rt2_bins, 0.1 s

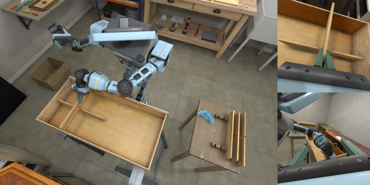R 353 -291 437, 36 93 -7, 85 -29 43, 110. L 572 -142 170, 62 8 -78, 13 -99 1, 9. Base. Camera 786 444 1093, -46 -23 -86, -48 88 2

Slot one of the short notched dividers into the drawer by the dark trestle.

0 128 128 128 128 128 128 0 127 128 121 128 128 128 255 128 128 128
